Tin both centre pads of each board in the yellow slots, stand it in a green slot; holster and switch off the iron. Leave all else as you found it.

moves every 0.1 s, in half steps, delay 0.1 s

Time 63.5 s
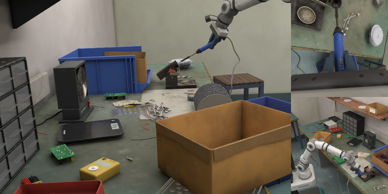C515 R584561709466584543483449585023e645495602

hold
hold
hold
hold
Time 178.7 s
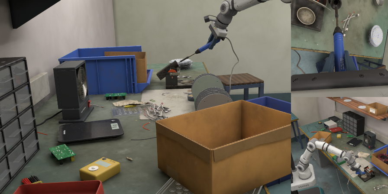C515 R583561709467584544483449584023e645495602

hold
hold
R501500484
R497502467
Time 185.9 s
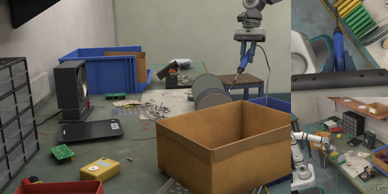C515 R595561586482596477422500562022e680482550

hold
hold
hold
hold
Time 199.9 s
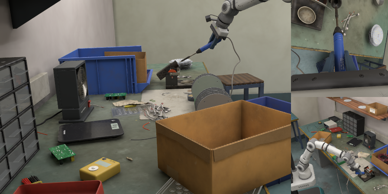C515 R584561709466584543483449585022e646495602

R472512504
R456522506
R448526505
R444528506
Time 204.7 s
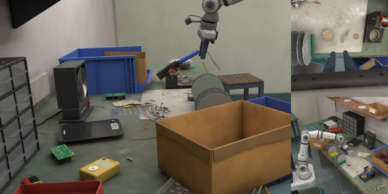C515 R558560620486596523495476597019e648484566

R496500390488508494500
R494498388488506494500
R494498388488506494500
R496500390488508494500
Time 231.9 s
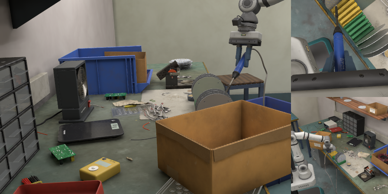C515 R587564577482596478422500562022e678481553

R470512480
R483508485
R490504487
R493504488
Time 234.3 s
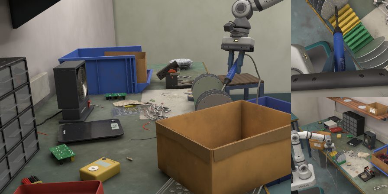C515 R579568570482596478422500563022e672481556

R502508509
R500514503
R500514497
R500512497
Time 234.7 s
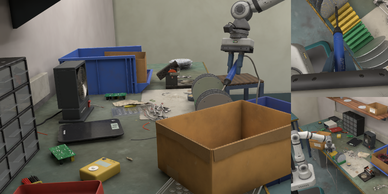C515 R579570571482596477422500562022e671481556

R501506494
R499500493
hold
hold
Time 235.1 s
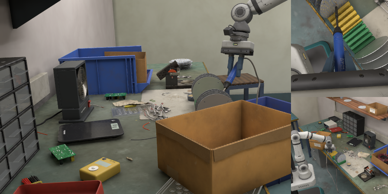C515 R579571570482596478422500563022e671481556

hold
hold
hold
hold
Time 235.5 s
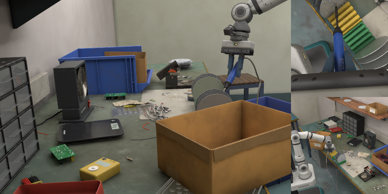C515 R579571570482596478422500563022e671481556

hold
hold
hold
hold
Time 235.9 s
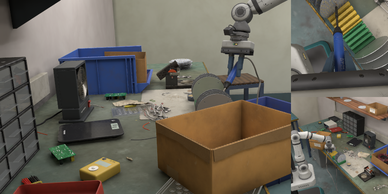C515 R579571570482596478422500563022e671481556

hold
hold
hold
hold
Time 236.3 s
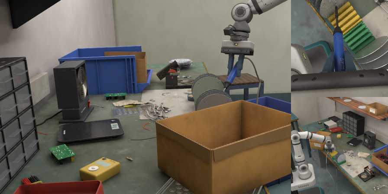C515 R579571570482596478422500563022e671481556

hold
hold
R501498504
R504496512
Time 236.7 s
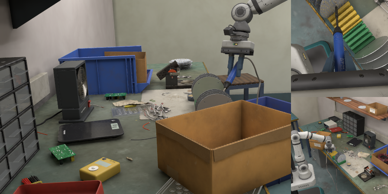C515 R579571570482596478422500563022e671481556

R513490517
R523484520
R538476523
R546470527
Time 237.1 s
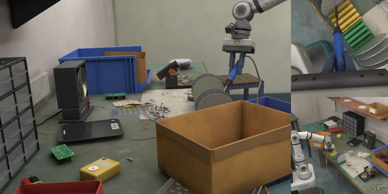C515 R582569574482596477422500562022e675481554

R549470528
R545472526
R535478519
R524484512
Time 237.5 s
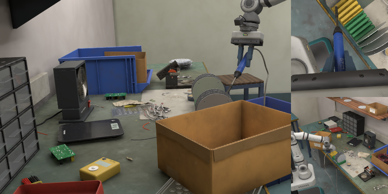C515 R592562580482596477422500562022e682482550

R511492507
hold
R500500500
hold
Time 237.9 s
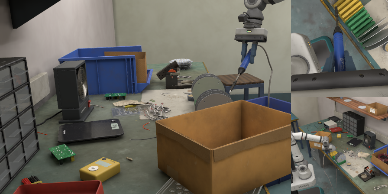C515 R594561581482596477422500562022e682482549

hold
hold
hold
hold
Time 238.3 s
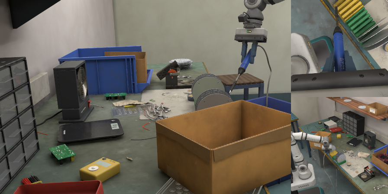C515 R594561581482596477422500562022e682482549

hold
hold
hold
hold
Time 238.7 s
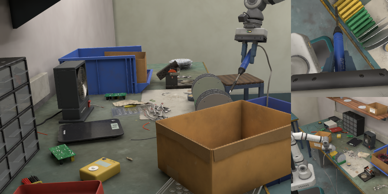C515 R594561581482596477422500562022e682482549

hold
hold
hold
hold
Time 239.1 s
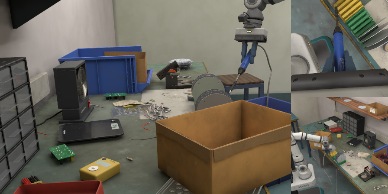C515 R594561581482596477422500562022e682482549

hold
R504494515
R510490533
R517484555501502502500
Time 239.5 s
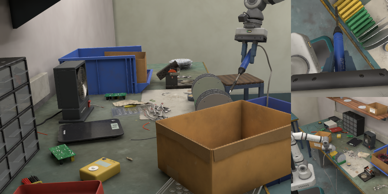C515 R595561582482596477422500562022e682482549

R522478571503504500500
R528476585503504500500
R529474594503504500500
R527474598506504501500
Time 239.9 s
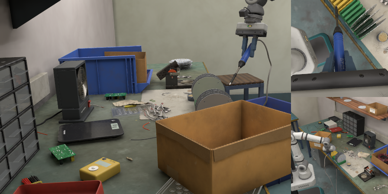C515 R599557596481596478423499564022e678481549

R525478597506506501500
R522482597506506501500
R520484598507508502500
R518488595508510504500
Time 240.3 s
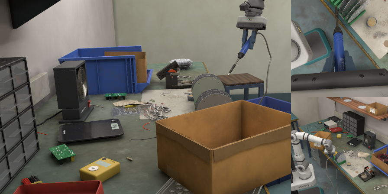C515 R605552617479596482426496567022e671481554

R515488595508510504500
R511490593510512503500
R507492591510512503500
R503494586511514504500
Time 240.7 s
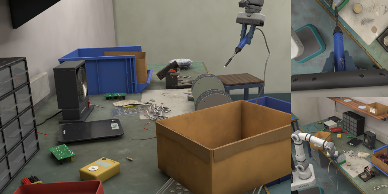C515 R608549637475596489431490572022e666481563

R499496584511516504500
R494498580512516506500
R491500580512516506500
R487502575512516506500
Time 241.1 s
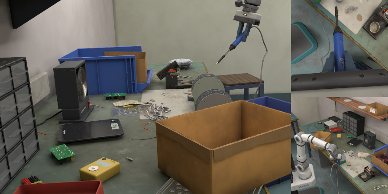C515 R608549655471596499440482578022e662482572

R483504573512518506500
R482506572515518506500
R481508570515518506500
R480508569513518507500
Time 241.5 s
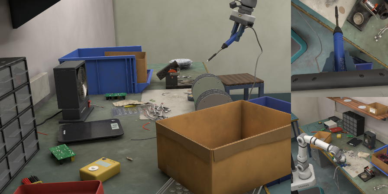C515 R605550671467594512451473583022e659484580

R478508570512518506500
R475510570512518506500
R474510568513518507500
R474510568515518506500
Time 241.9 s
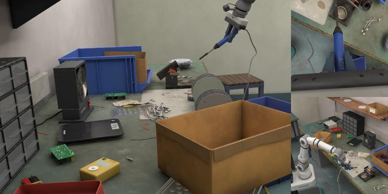C515 R600552687466591524464463586022e656487588

R474512568514518505500
R469514564512516506500
R467518558512514506500
R465522543508512504500
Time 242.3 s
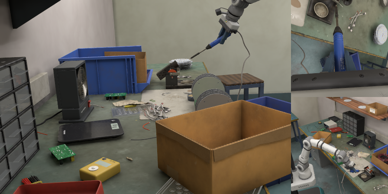C515 R593555703466586539478453585022e650491597

R464524528505508504500
R467522516
R472516506
R484508502
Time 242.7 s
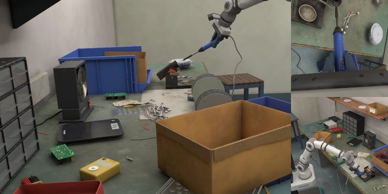C515 R585560709466584543483449585022e646495602

R494502499
hold
hold
hold
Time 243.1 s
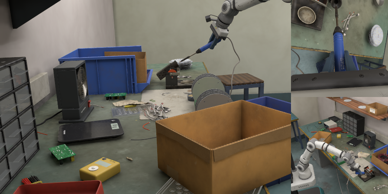C515 R584561709466584543483449585022e645495602

hold
hold
hold
hold
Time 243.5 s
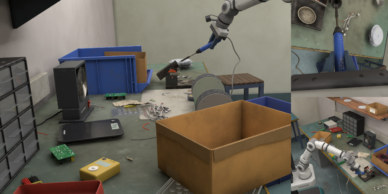C515 R584561709466584543483449585022e645495602

hold
hold
hold
R488506501
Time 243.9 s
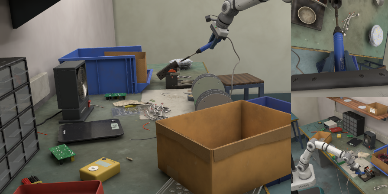C515 R584561709466584543483449585022e645495602

R475512504
R458522505
R448526505
R442530507
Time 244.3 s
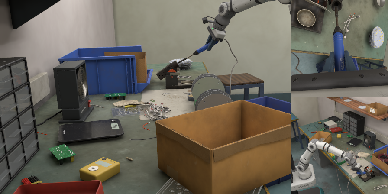C515 R579564709466584543483450585022e643497604

R441530508
R442530507
R444528506
R454524505
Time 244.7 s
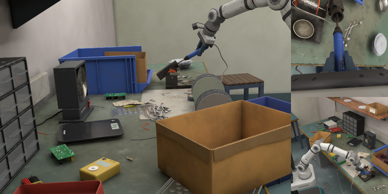C515 R565571711466584543483450585022e633504610

R464518505
R474512502
R481508502
R487506500
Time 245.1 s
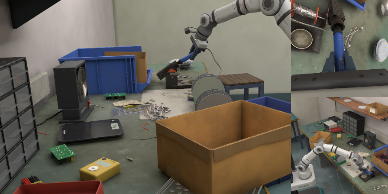C515 R558575712466584543483450585022e630507612

R488504501
hold
R498500501500500500518
hold
